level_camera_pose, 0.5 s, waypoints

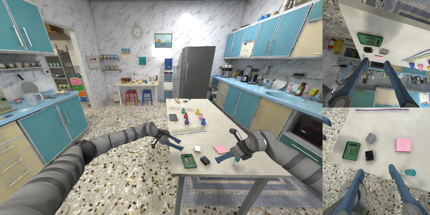R 373 532 459, -19 89 42, 91 0 41, 80. L 125 538 567, 82 57 7, -9 0 100, 50. Camera 1461, 0 41 91, 100 0 0
R593633365481589542591500541080 L531635392582557507491500600050

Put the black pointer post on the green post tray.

L528630391582557506492501600050
